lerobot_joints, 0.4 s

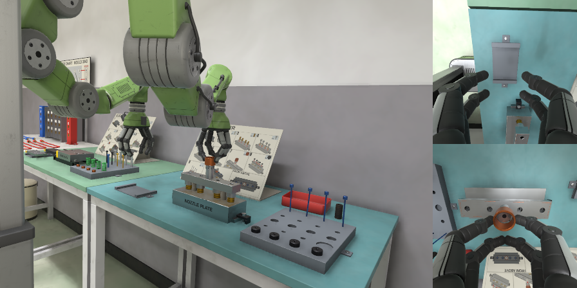R joints -27 13 39 62 116 152 52, 513 25 146, 0 -1 -100, -3 100 -1, 29, tips 18 -23 146, 18 22 146, -18 5 140, -18 -6 141. L joints 21 -24 72 64 123 144 -78, 433 336 128, 0 0 -100, 100 0 0, 54, tips 18 35 147, 18 -35 147, -18 -35 147, -18 35 146. Torso joints 837. Base. Camera -197 -546 299, 78 62 -12, 63 -78 6
{"right_j1.pos": -27.5, "right_j2.pos": 12.7, "right_j3.pos": 39.3, "right_j4.pos": 62.0, "right_j5.pos": 116.2, "right_j6.pos": 151.7, "right_j7.pos": 52.1, "right_grip.pos": 23, "right_thumb_x.pos": 18.1, "right_thumb_y.pos": -23.1, "right_thumb_z.pos": 145.9, "right_index_x.pos": 18.4, "right_index_y.pos": 22.2, "right_index_z.pos": 146.1, "right_middle_x.pos": -18.4, "right_middle_y.pos": 5.1, "right_middle_z.pos": 140.4, "right_ring_x.pos": -18.4, "right_ring_y.pos": -6.0, "right_ring_z.pos": 140.7, "left_j1.pos": 21.3, "left_j2.pos": -24.5, "left_j3.pos": 71.6, "left_j4.pos": 63.8, "left_j5.pos": 123.1, "left_j6.pos": 143.8, "left_j7.pos": -78.2, "left_grip.pos": 43, "left_thumb_x.pos": 18.4, "left_thumb_y.pos": 34.8, "left_thumb_z.pos": 146.5, "left_index_x.pos": 18.4, "left_index_y.pos": -34.9, "left_index_z.pos": 146.6, "left_middle_x.pos": -18.4, "left_middle_y.pos": -34.9, "left_middle_z.pos": 146.6, "left_ring_x.pos": -18.4, "left_ring_y.pos": 34.7, "left_ring_z.pos": 146.2, "t1.pos": 836.6, "forward.pos": 0.0, "left.pos": 0.0, "turn_left.pos": 0.0}

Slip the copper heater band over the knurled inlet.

{"right_j1.pos": -27.4, "right_j2.pos": 13.1, "right_j3.pos": 36.8, "right_j4.pos": 63.1, "right_j5.pos": 118.1, "right_j6.pos": 149.4, "right_j7.pos": 53.9, "right_grip.pos": 11, "right_thumb_x.pos": 18.2, "right_thumb_y.pos": -1.7, "right_thumb_z.pos": 137.9, "right_index_x.pos": 18.4, "right_index_y.pos": -7.9, "right_index_z.pos": 133.1, "right_middle_x.pos": -18.4, "right_middle_y.pos": -5.1, "right_middle_z.pos": 134.4, "right_ring_x.pos": -18.4, "right_ring_y.pos": 4.9, "right_ring_z.pos": 135.4, "left_j1.pos": 21.3, "left_j2.pos": -24.5, "left_j3.pos": 71.6, "left_j4.pos": 63.8, "left_j5.pos": 123.1, "left_j6.pos": 143.8, "left_j7.pos": -78.2, "left_grip.pos": 43, "left_thumb_x.pos": 18.4, "left_thumb_y.pos": 34.4, "left_thumb_z.pos": 146.6, "left_index_x.pos": 18.4, "left_index_y.pos": -35.4, "left_index_z.pos": 146.6, "left_middle_x.pos": -18.4, "left_middle_y.pos": -35.4, "left_middle_z.pos": 146.6, "left_ring_x.pos": -18.4, "left_ring_y.pos": 34.4, "left_ring_z.pos": 146.2, "t1.pos": 836.6, "forward.pos": 0.0, "left.pos": 0.0, "turn_left.pos": 0.0}
